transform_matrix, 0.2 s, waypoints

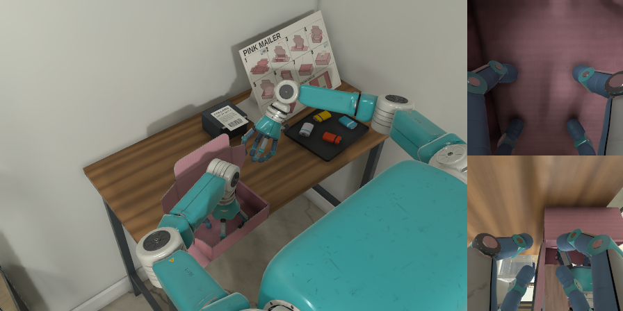R 549 -183 916, -2 62 -78, -73 52 44, 37, tips 0 -25 123, 24 0 122, 0 25 122, -25 0 122. L 463 0 814, 0 0 -100, 68 73 0, 73, tips 0 43 123, 43 0 122, 0 -43 122, -43 0 122. Base. Camera -144 467 1841, 55 -46 -70, -64 -77 -1
right matrix: -0.680 -0.733 -0.024 0.549 -0.585 0.523 0.620 -0.183 -0.441 0.436 -0.784 0.916; gripper: 0.037; thumb: 0.000 -0.025 0.123; index: 0.024 0.000 0.122; middle: 0.000 0.025 0.122; ring: -0.025 0.000 0.122
left matrix: -0.732 0.681 0.000 0.463 0.681 0.732 -0.002 0.000 -0.001 -0.002 -1.000 0.814; gripper: 0.073; thumb: 0.000 0.043 0.123; index: 0.043 0.000 0.122; middle: 0.000 -0.043 0.122; ring: -0.043 0.000 0.122
base: 0.000 0.000 0.000

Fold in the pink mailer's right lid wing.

right matrix: -0.683 -0.730 -0.021 0.537 -0.582 0.527 0.619 -0.161 -0.441 0.435 -0.785 0.913; gripper: 0.041; thumb: 0.000 -0.027 0.123; index: 0.027 0.000 0.123; middle: 0.000 0.028 0.123; ring: -0.028 0.000 0.123
left matrix: -0.732 0.681 -0.005 0.463 0.681 0.732 0.001 0.001 0.004 -0.002 -1.000 0.802; gripper: 0.074; thumb: 0.000 0.044 0.123; index: 0.043 0.000 0.123; middle: 0.000 -0.044 0.123; ring: -0.044 0.000 0.122
